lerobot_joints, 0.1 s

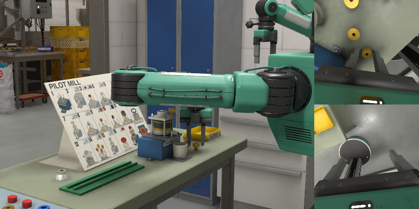R joints 123 60 -85 118 122 -110 65, 417 -285 304, 0 0 -100, 0 -100 0, 110. L joints 93 42 -96 127 90 -85 30, 435 134 32, -1 -1 -100, -82 -57 1, 36. Torso joints 577. Camera -549 1366 440, 68 -71 -17, -72 -69 0
{"right_j1.pos": 122.9, "right_j2.pos": 60.2, "right_j3.pos": -85.4, "right_j4.pos": 118.4, "right_j5.pos": 121.6, "right_j6.pos": -110.1, "right_j7.pos": 64.6, "right_grip.pos": 100, "left_j1.pos": 92.7, "left_j2.pos": 41.7, "left_j3.pos": -95.8, "left_j4.pos": 126.9, "left_j5.pos": 89.5, "left_j6.pos": -85.3, "left_j7.pos": 29.7, "left_grip.pos": 32, "t1.pos": 577.3}

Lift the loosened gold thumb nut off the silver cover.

{"right_j1.pos": 122.9, "right_j2.pos": 60.2, "right_j3.pos": -85.4, "right_j4.pos": 118.4, "right_j5.pos": 121.6, "right_j6.pos": -110.1, "right_j7.pos": 64.6, "right_grip.pos": 100, "left_j1.pos": 92.8, "left_j2.pos": 41.7, "left_j3.pos": -95.7, "left_j4.pos": 126.9, "left_j5.pos": 89.6, "left_j6.pos": -85.4, "left_j7.pos": 29.7, "left_grip.pos": 32, "t1.pos": 577.3}
